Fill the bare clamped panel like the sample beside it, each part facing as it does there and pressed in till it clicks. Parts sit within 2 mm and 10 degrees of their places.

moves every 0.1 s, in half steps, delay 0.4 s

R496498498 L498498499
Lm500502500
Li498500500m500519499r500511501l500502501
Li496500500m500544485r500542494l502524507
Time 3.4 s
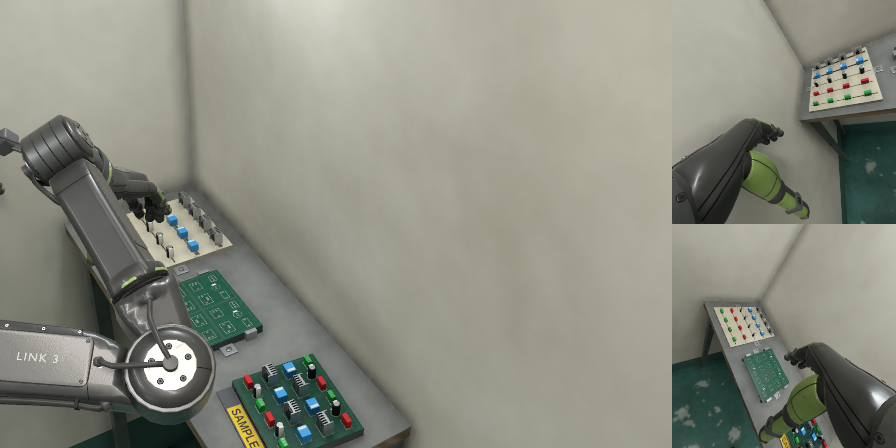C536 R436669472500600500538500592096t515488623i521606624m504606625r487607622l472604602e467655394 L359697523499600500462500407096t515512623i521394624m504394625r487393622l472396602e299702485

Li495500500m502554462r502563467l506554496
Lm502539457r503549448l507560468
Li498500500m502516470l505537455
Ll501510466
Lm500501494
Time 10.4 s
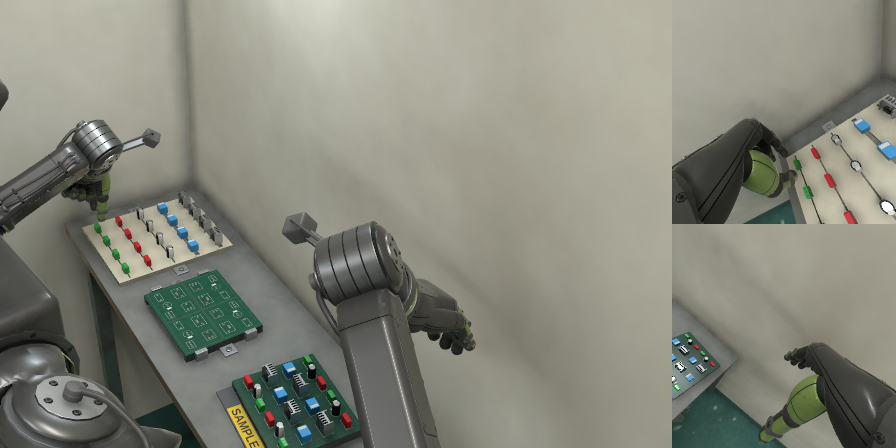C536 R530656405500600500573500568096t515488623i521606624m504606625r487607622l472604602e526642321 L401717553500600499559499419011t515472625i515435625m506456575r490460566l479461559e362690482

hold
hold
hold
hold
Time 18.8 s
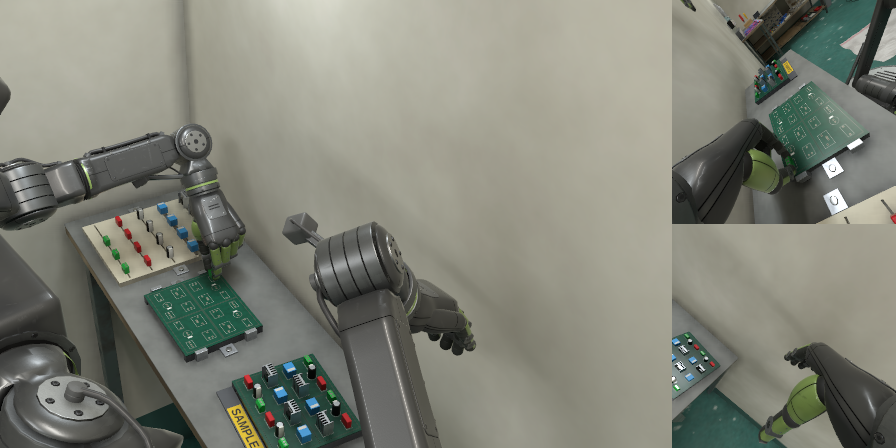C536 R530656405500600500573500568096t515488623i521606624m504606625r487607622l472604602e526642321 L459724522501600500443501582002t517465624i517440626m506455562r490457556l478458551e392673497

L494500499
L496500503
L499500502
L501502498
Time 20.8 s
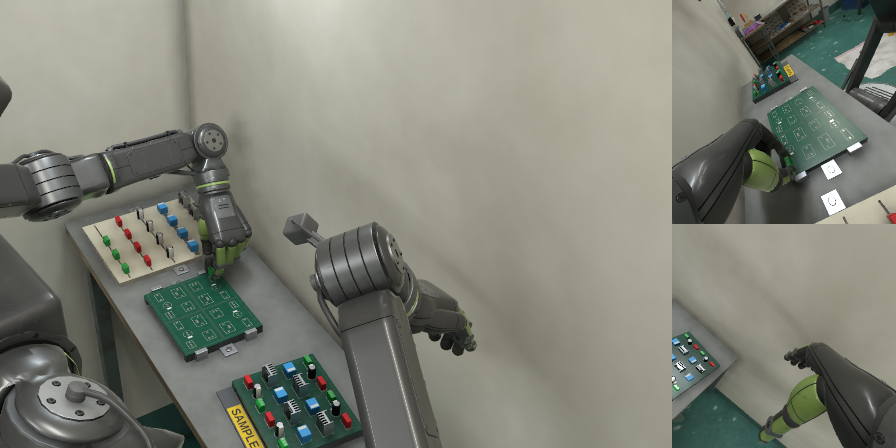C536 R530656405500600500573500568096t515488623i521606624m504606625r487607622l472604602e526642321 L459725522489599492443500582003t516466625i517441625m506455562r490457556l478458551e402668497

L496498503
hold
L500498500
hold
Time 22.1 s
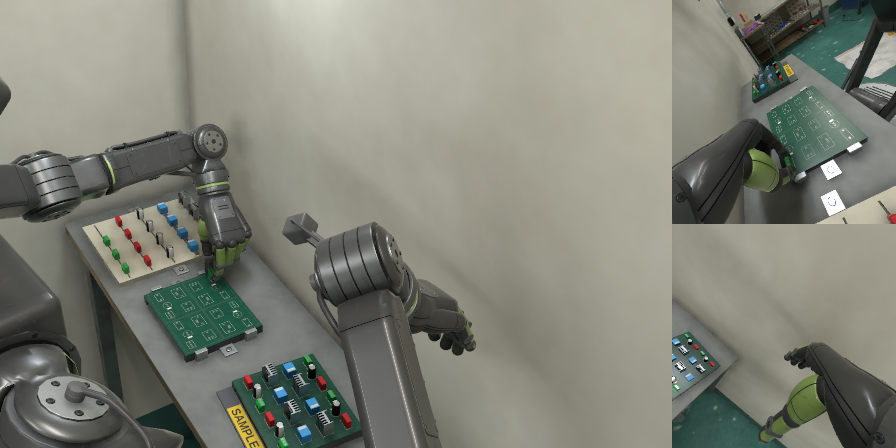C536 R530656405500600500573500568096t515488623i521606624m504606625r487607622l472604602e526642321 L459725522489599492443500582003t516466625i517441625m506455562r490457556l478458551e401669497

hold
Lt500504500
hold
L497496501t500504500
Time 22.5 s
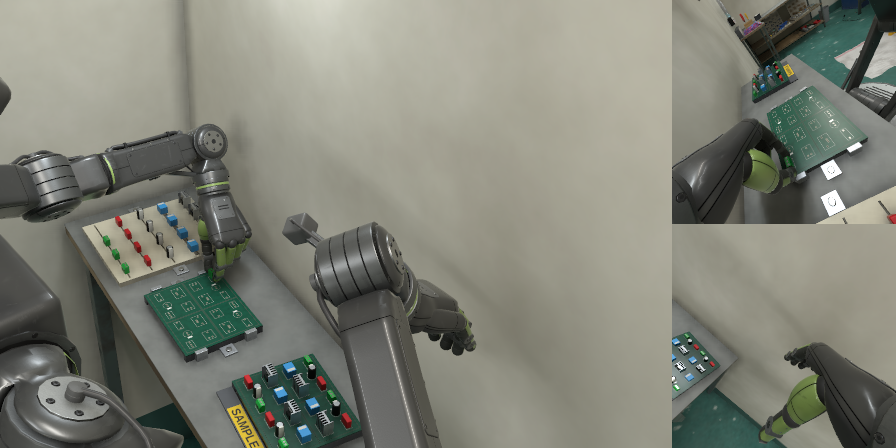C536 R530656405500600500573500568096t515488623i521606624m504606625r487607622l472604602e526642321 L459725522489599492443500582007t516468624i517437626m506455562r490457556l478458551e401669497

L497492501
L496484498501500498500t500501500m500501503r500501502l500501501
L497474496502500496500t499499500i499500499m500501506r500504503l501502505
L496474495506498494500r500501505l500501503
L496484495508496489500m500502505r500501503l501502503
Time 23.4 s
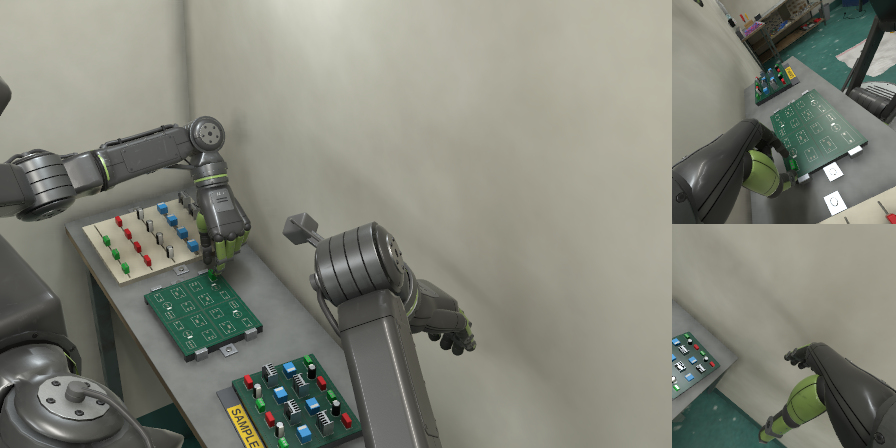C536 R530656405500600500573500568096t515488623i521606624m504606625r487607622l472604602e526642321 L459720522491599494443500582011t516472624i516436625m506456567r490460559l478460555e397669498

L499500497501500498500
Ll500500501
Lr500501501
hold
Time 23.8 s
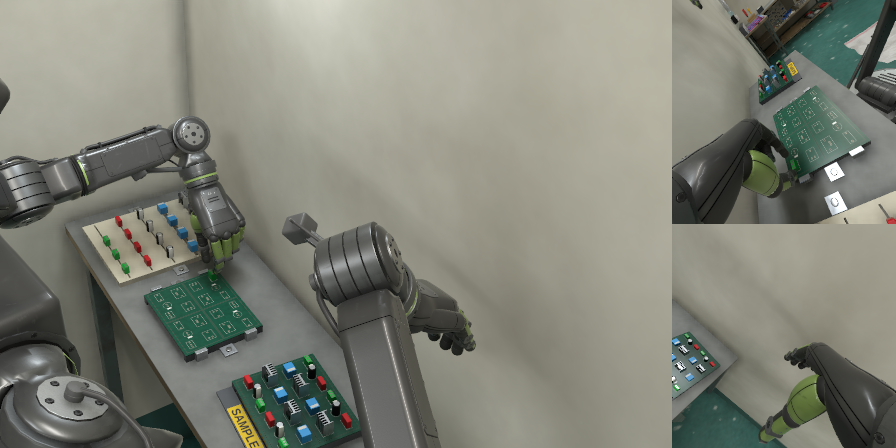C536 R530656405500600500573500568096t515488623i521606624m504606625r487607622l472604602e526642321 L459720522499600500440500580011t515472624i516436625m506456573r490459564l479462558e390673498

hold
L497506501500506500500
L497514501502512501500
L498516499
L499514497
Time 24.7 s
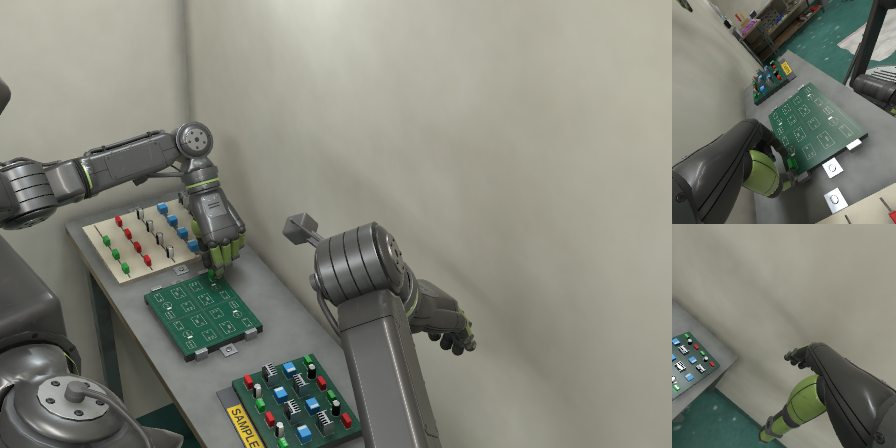C536 R530656405500600500573500568096t515488623i521606624m504606625r487607622l472604602e526642321 L459723522500600501444499583011t515472624i515435625m507457574r490460566l478461559e391673497

Lt500496500i500504500
Lt500496500
Lt500497499
L496500498t501491497i501508497m500500498r500500498l501499499
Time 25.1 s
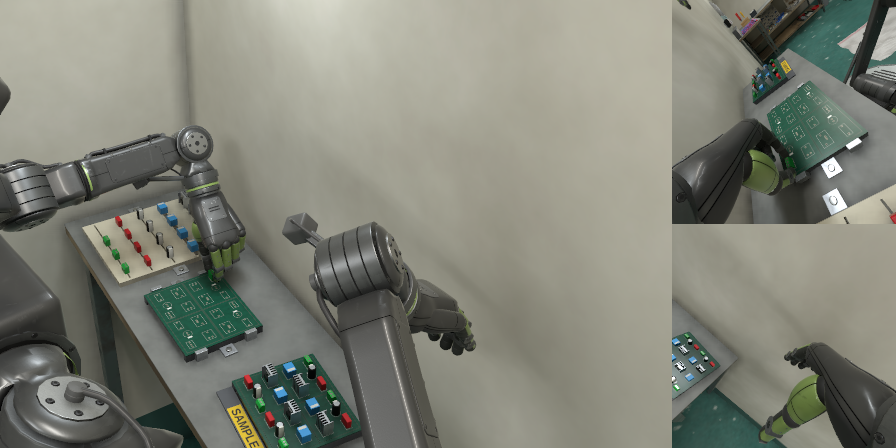C536 R530656405500600500573500568096t515488623i521606624m504606625r487607622l472604602e526642321 L459724522500600501444499583006t515468624i515437625m507457574r490460566l478461559e392673497

Lt502485495i503514495m500500497r500500497l501499497
Lt502484494i503515494m500500497
Lt502484494i503516494m500500497r500500497l501500497
Lm500500497r500500497
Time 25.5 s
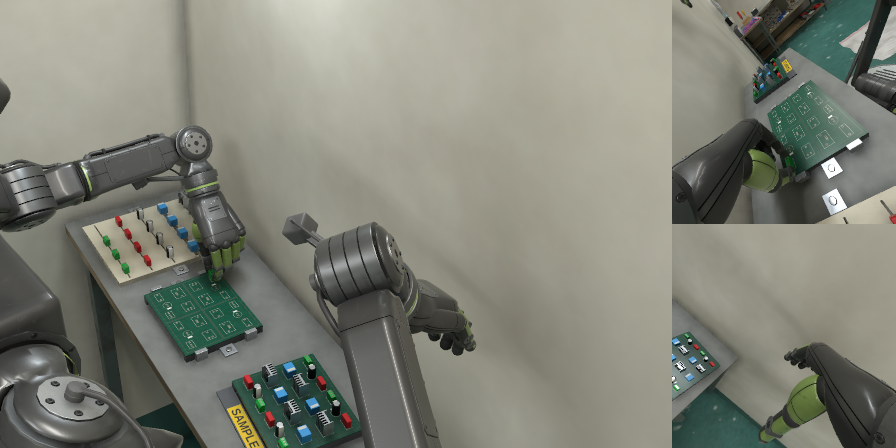C536 R530656405500600500573500568096t515488623i521606624m504606625r487607622l472604602e526642321 L459724522500600501443499582003t515466624i515439626m507457574r490460566l478461559e391673497

Lm500500497l500500498
Lm500500497r500500497l500500498
L498498499498496499500
L497496501492490498500m500500497r499499497l500499498
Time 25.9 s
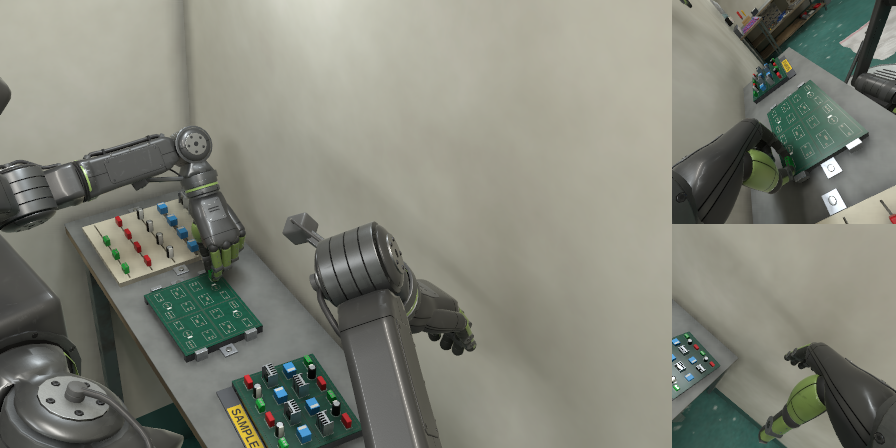C536 R530656405500600500573500568096t515488623i521606624m504606625r487607622l472604602e526642321 L459725522500600501443499582001t515464624i517440625m507457570r490460562l479461556e391674497

L497496501492490498500
Lm500500497l500499498
hold
L498498499m500499498r500499499l500499499
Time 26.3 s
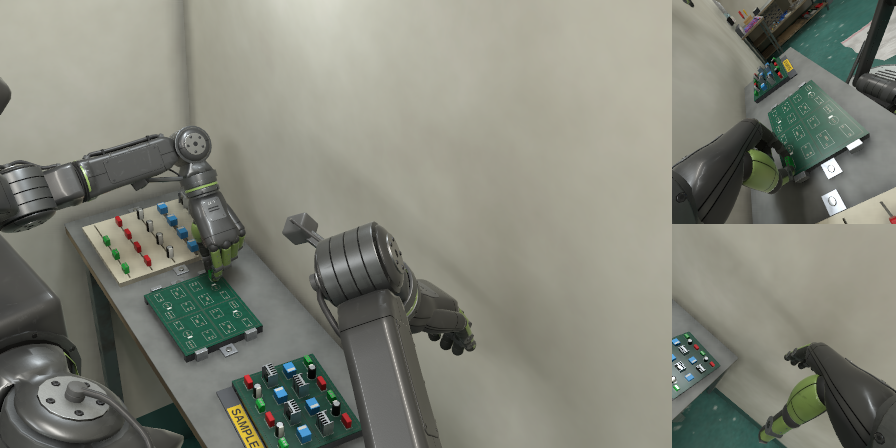C536 R530656405500600500573500568096t515488623i521606624m504606625r487607622l472604602e526642321 L459725522500600500441500581001t515464624i517440625m507456567r491460559l479460553e391674497

hold
L498504499t504475489i504525489m500499500r500498500
L498514499t506463481i506535480
L498522499t506463480i508536479r500499500
L499530497
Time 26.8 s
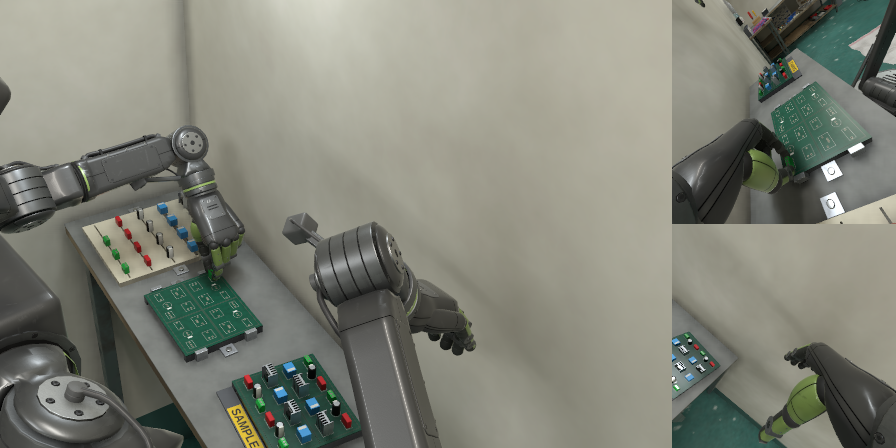C536 R530656405500600500573500568096t515488623i521606624m504606625r487607622l472604602e526642321 L459724522501600497438503579002t515464624i517440625m507456563r490459557l478459551e391674497

L497534496500500500500t505463480r500500499
L497534496
hold
hold
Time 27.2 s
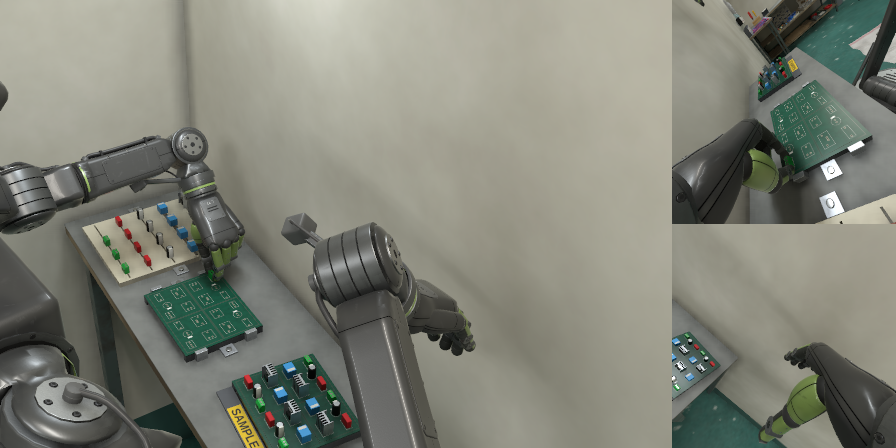C536 R530656404500600500573500568096t515488623i521606624m504606625r487607622l472604602e526642321 L459725522502600497438503579000t515463623i516440625m507455563r490457557l478458551e391674497

L497526496
L497514496
L499504497
L499494497
L499492497
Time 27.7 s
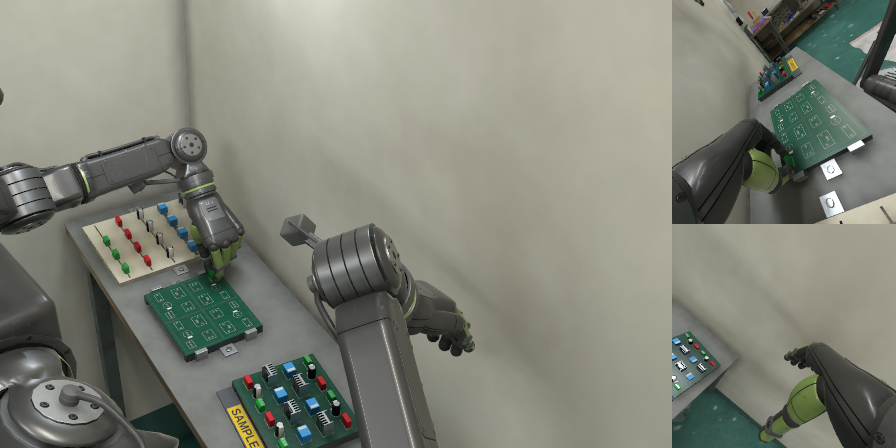C536 R530656404500600500573500568096t515488623i521606624m504606625r487607622l472604602e526642321 L459726522502600498438503579000t515463623i516440625m507455563r490457556l478458551e392674496

L499492497
hold
hold
hold
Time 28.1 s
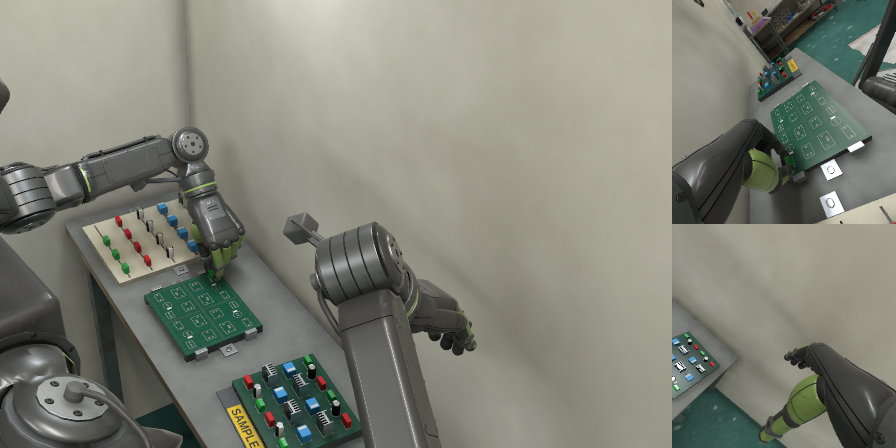C536 R530657405500600500573500568096t515488623i521606624m504606625r487607622l472604602e526642321 L459725522501600497439503579001t515463623i516440625m507455563r490457556l478458551e391674497

Lt502480492i503520492
Lt500499500i500501500
Lt500502500i500498500
Lt500503500i500497500
Lt500501499
hold
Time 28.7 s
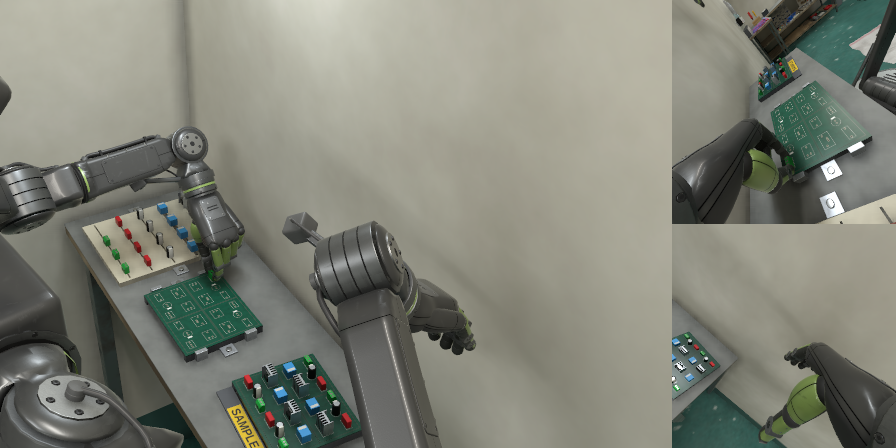C536 R530656405500600500573500568096t515488623i521606624m504606625r487607622l472604602e526642321 L459725522501600497439503579002t515464624i516440625m507455563r490457556l478458551e391674497

L496498498i500502500
L496492498
L493484501
L487476502
L469476506t500502500m500500501r500500501l500500501
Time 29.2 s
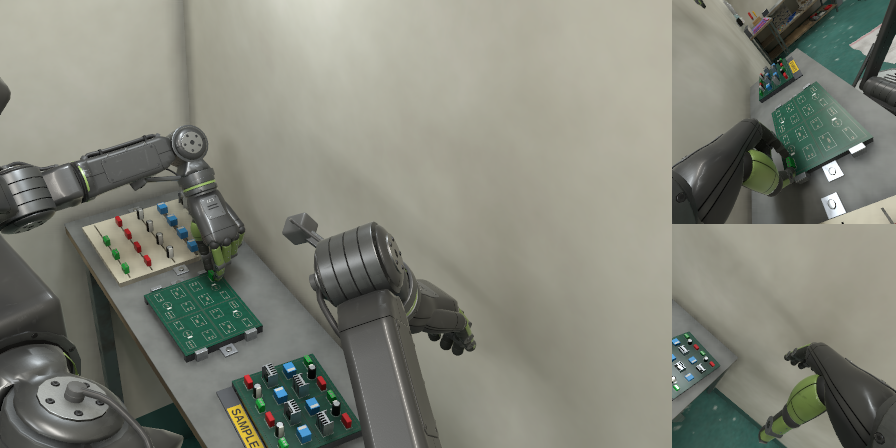C536 R530656405500600500573500568096t515488623i521606624m504606625r487607622l472604602e526642321 L459724522501600497439503579007t515467623i516437625m507455563r490457556l478458551e391674497

L445486514t500503501i500499500m500500502r500501502l500500503
L422494522502500501500m500501507r500502506l500501503
L404496526i499498500m500501505r500501504l501502505
L395498528502500501500l500501503
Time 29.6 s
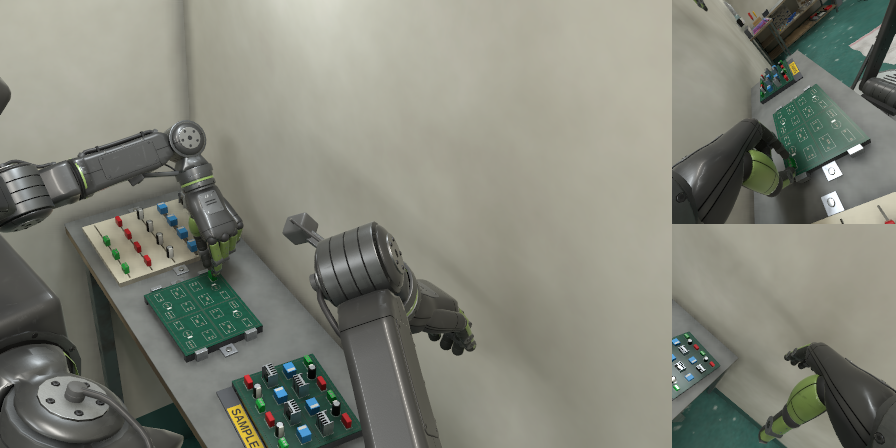C536 R530656405500600500573500568096t515488623i521606624m504606625r487607622l472604602e526642321 L458721522501600497439503579005t515467623i516438625m507455563r490457556l478458551e389674497

L392500528502502501500m499500502r500500502
L397500527502502501500t500502500i500498500l500500502e431480502
L405500524m500500502r500500502
L424504519502500501500t500501500m500500502r500500502
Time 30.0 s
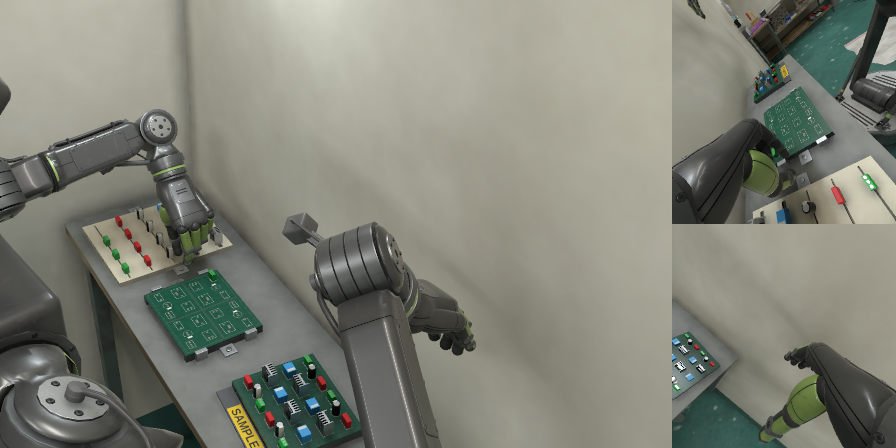C536 R530656405500600500573500568096t515488623i521606624m504606625r487607622l472604602e526642321 L442719527501600498439502579009t515470624i515437625m507456569r490459561l478460555e377673498

L450508512m500500502r500500502l501500501
L474508506m500500502
L490506502m500500502r500501501
L496502498r500501501l500501501
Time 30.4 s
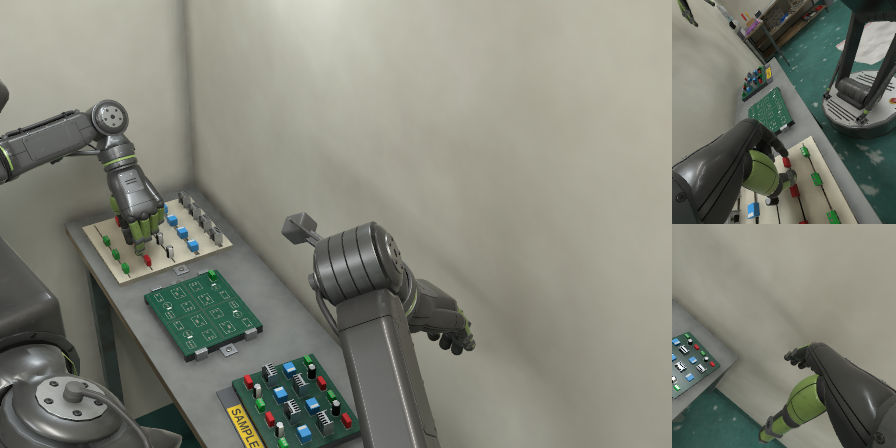C536 R530656405500600500573500568096t515488623i521606624m504606625r487607622l472604602e526642321 L420720533501600500439501579011t515472624i515435625m506456571r490459563l478460558e361670498

hold
hold
hold
L501506498502504501500
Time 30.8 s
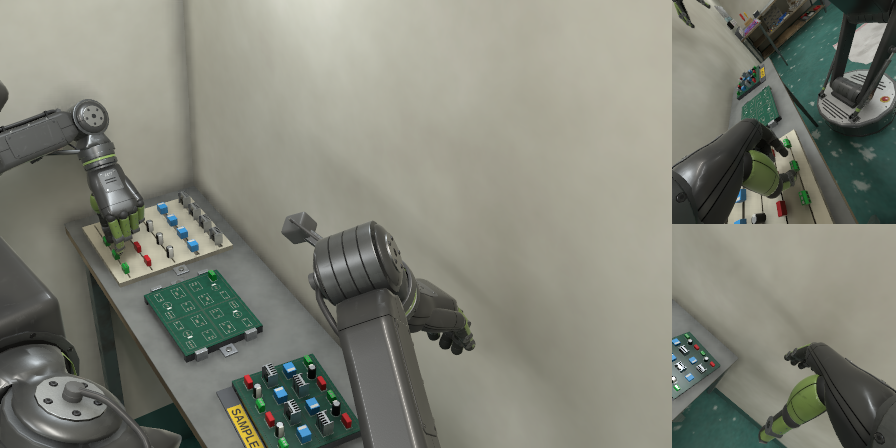C536 R530656405500600500573500568096t515488623i521606624m504606625r487607622l472604602e526642321 L413722535500600500439500579011t515472624i515434625m506457573r490459565l479460559e357669498

L501514498502506501500
L501514498
L498510499
L498506499
L499504497t500495500i500504500
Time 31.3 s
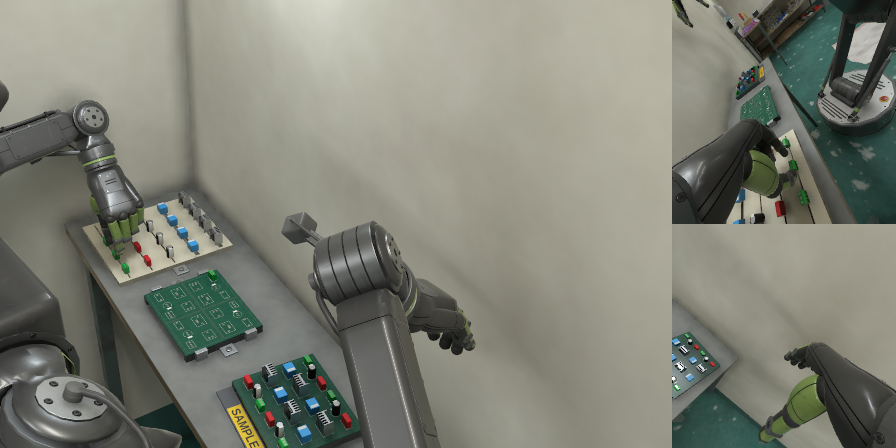C536 R530656405500600500573500568096t515488623i521606624m504606625r487607622l472604602e526642321 L413722535500600501440499580011t515472624i515434625m506457574r490460566l478461559e358669498

L499502497502498501500
L499500497500496500500i500504500
Lt500496500i500504500
L498498499t500496500i500504500
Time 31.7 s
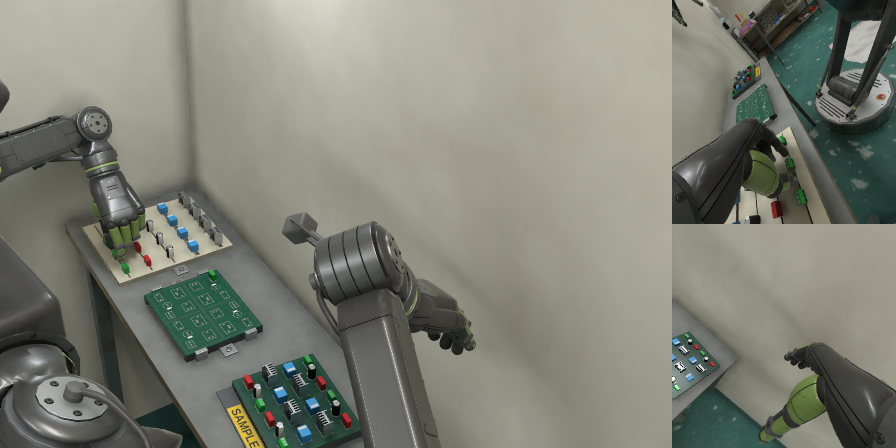C536 R530656405500600500573500568096t515488623i521606624m504606625r487607622l472604602e526642321 L413725535500600501441499581011t515472624i515434625m506457574r490460566l478461559e359670497

Lt501500500i500501500
Lt501494498i501507498m500500499r500500499l500500499
Lt501487495i502513495m500500497r500500497l501500497
Lt502483494i503516494
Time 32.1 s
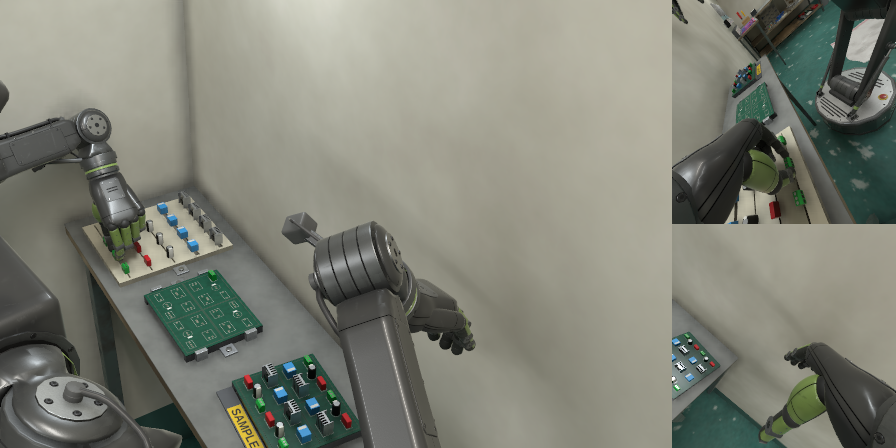C536 R530656405500600500573500568096t515488623i521606624m504606625r487607622l472604602e526642321 L413726535500600501440499580004t515467624i515438625m506457574r490460566l478461559e358670497

Lm500500497r500500497l501499497
L499498497i503516494m500500497r500500497l501499497
Lm500500497r500500497
L499492497m500500497r500500497l500500498
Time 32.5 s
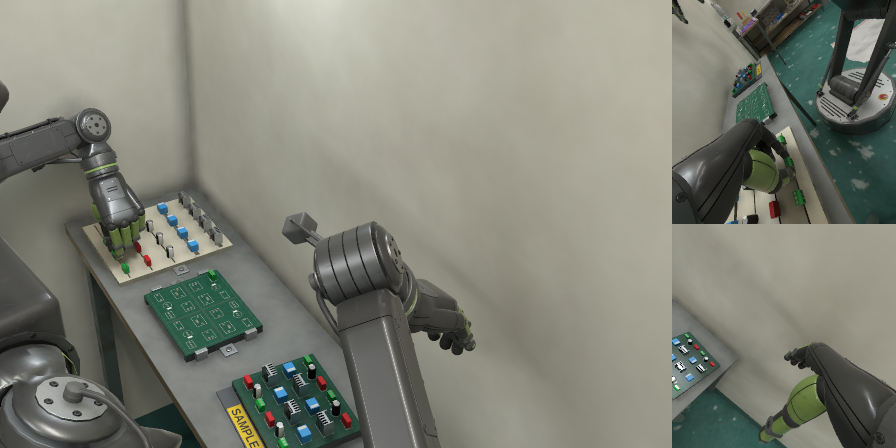C536 R530656405500600500573500568096t515488623i521606624m504606625r487607622l472604602e526642321 L413726535500600501440499580002t515466624i516440625m506456573r490460565l479461558e359670497

L499486497
L503472495m500500497r500499497l500500498
L509462487
L524464468m500500497l500499499
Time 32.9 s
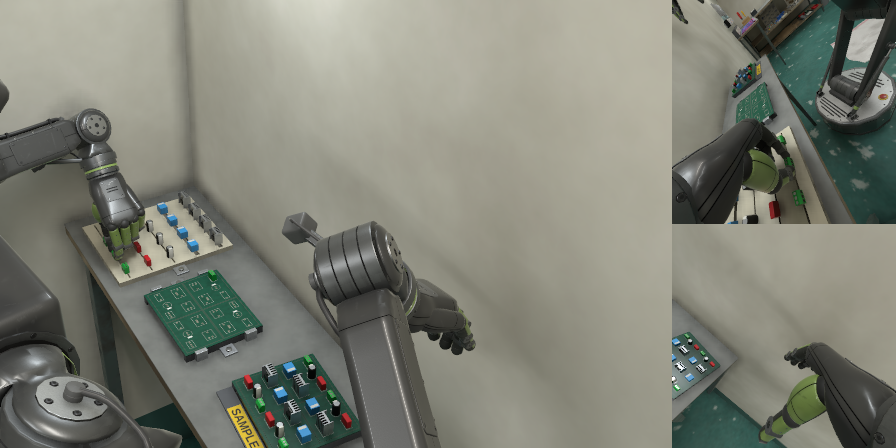C536 R530656405500600500573500568096t515488623i521606624m504606625r487607622l472604602e526642321 L413726535500600501440499580002t515465624i516440625m507456569r490460561l479460554e358670497

L541476445
L557486426m500499498r499499499l500499499
L569494414
L573498410
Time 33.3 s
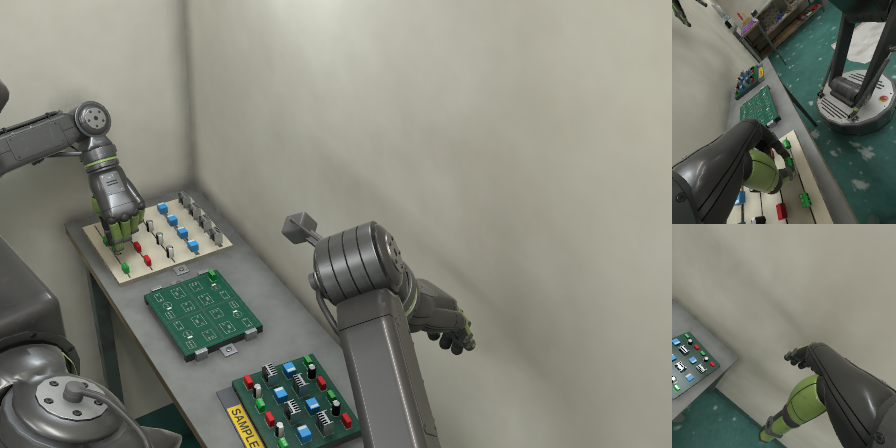C536 R530656405500600500573500568096t515488623i521606624m504606625r487607622l472604602e526642321 L414721534500600501440499580002t515465624i516440625m507456566r491459557l479460552e357669497

L573500410r500498499l500499500
L568502416
L558506425
L541512445
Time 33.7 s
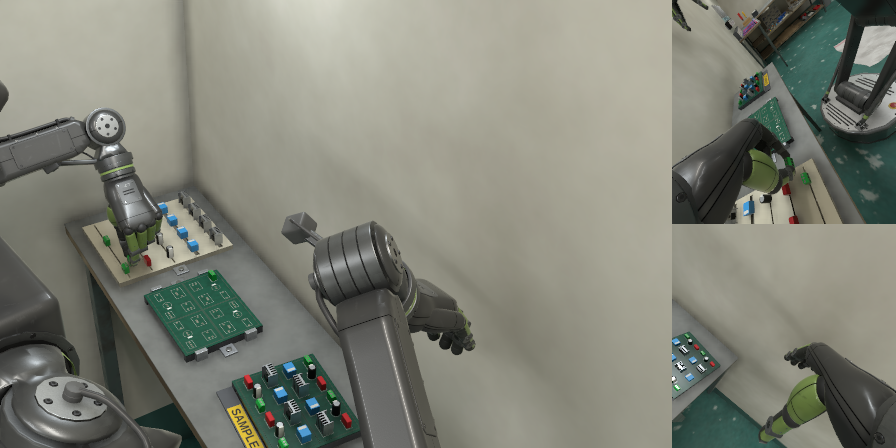C536 R530656405500600500573500568096t515488623i521606624m504606625r487607622l472604602e526642321 L426718519499600501440499580002t515465624i516440625m507455563r490459556l478459551e357672495

L525516466
L510514485498502499500
L501508494
L497502501
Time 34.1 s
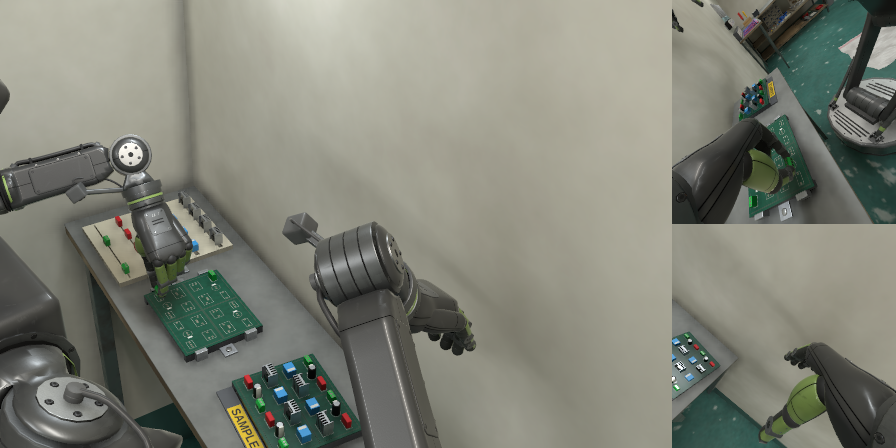C536 R530656405500600500573500568096t515488623i521606624m504606625r487607622l472604602e526642321 L441719501499600501440499580002t515465624i516440625m507455563r490457556l478458551e362678493

L497500501
hold
hold
L500502500501496498500
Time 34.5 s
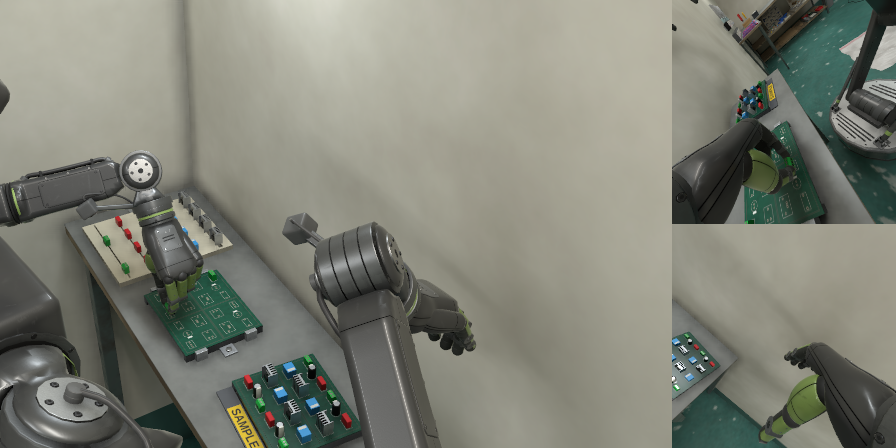C536 R530656405500600500573500568096t515488623i521606624m504606625r487607622l472604602e526642321 L445722497499600500441499580002t515465624i516440625m507455563r490457556l478458551e365681491

L500506500499494497500
L498506499
L498504499
hold
L499498497
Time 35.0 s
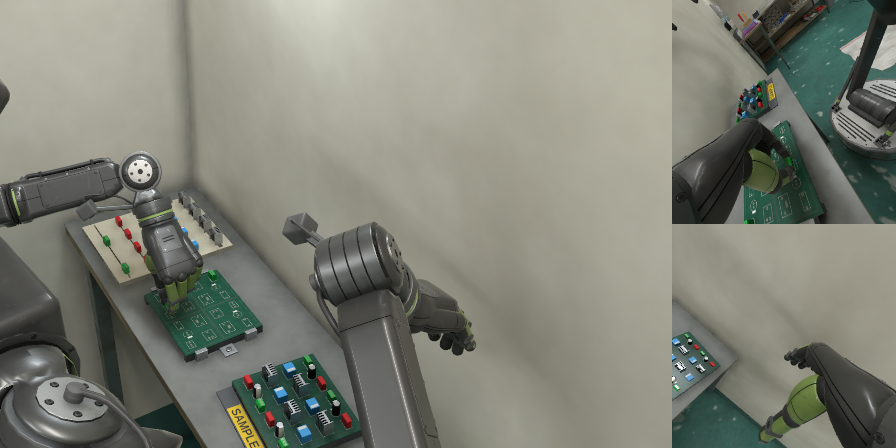C536 R530656405500600500573500568096t515488623i521606624m504606625r487607622l472604602e526642321 L445723497500600500440500580002t515465624i516440625m507455563r490457556l478458551e365681491

L500498500
hold
L497498501
L496498500
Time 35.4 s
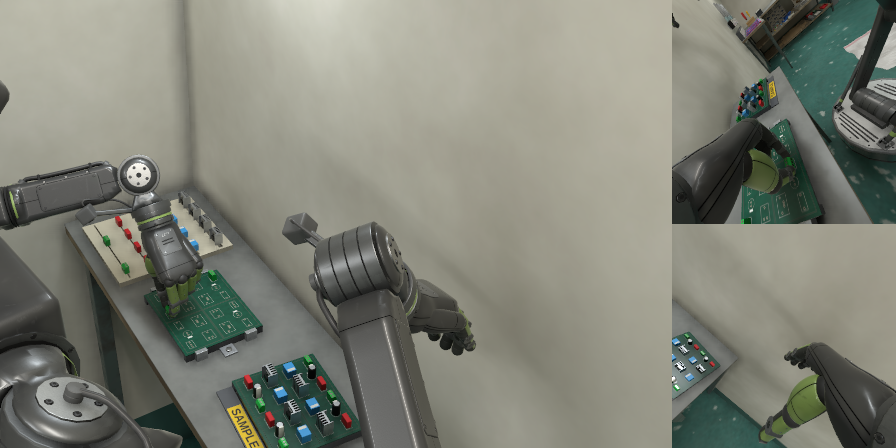C536 R530656405500600500573500568096t515488623i521606624m504606625r487607622l472604602e526642321 L445724497501600500439501579002t515465624i516440625m507455563r490457556l478458551e364681491

hold
L499500497
hold
hold
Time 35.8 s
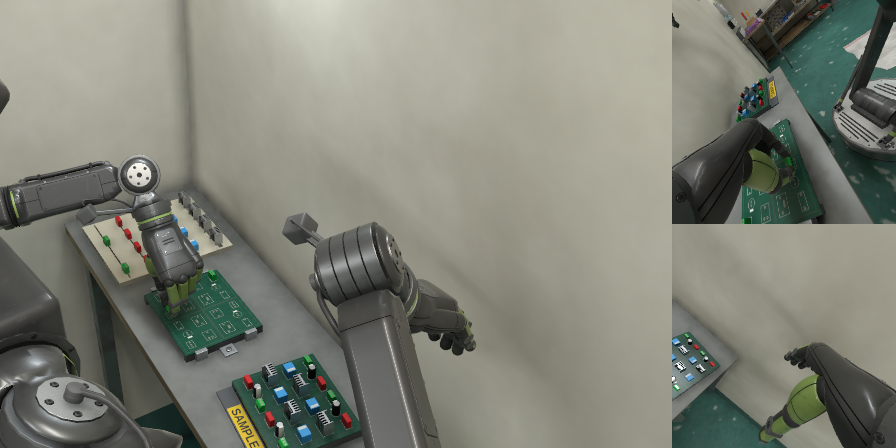C536 R530656405500600500573500568096t515488623i521606624m504606625r487607622l472604602e526642321 L445724497501600500439501579002t515465624i516440625m507455563r490457556l478458551e364681491

hold
L498510499t504474489i504525489m500500501r500500501
L498520499t506463480i507536479
L498526499t506462480
L498532499m500500499r500500499
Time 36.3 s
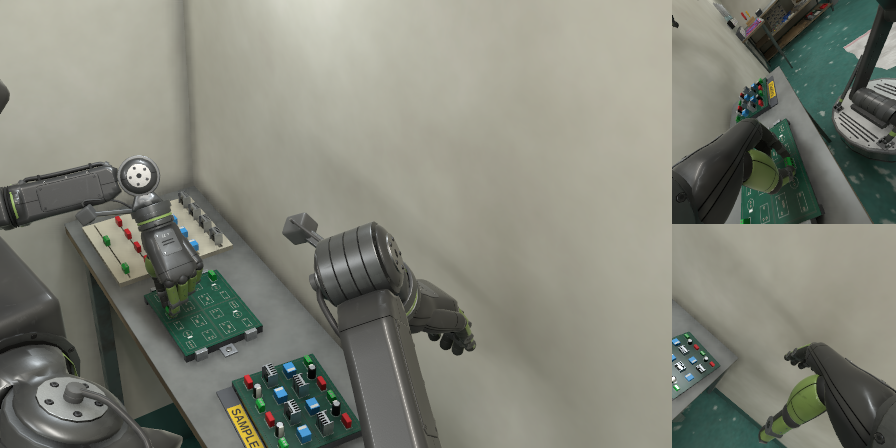C536 R530656405500600500573500568096t515488623i521606624m504606625r487607622l472604602e526642321 L445724497501600500439501579002t515465624i516440625m507455563r490457556l478458551e364681491

L498532499t505463480i508536479
hold
hold
L498530499
